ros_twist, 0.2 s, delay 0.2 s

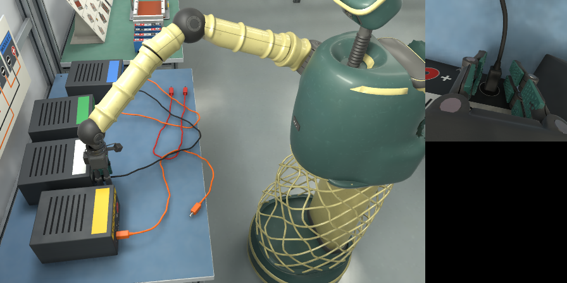R 919 3 910, 1 0 -100, 1 100 0, 42. Camera 712 899 1978, -15 -68 -72, -98 19 2

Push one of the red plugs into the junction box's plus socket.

twist: {linear: {x: 0.000, y: -0.008, z: -0.001}, angular: {x: 0.00, y: 0.00, z: 0.00}}
gripper: {position: 0.042}
